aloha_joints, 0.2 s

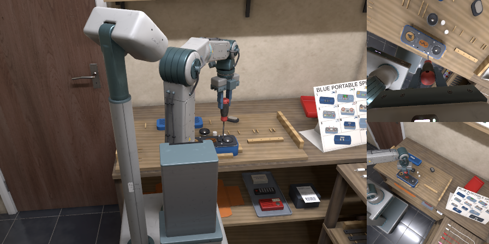R joints 31 -5 -3 108 -1 77 115, 348 -201 276, -2 0 -100, 51 -86 -1, 31. Torso joints 412. Base. Camera -734 58 820, 87 -7 -49, -10 -99 -2
[0.549, -0.085, -0.047, 1.890, -0.018, 1.352, 2.012, 0.28, 0.412, 0.000, 0.000, 0.000]

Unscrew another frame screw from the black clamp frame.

[0.558, -0.083, -0.040, 1.894, -0.014, 1.347, 2.196, 0.00, 0.412, 0.000, 0.000, 0.000]
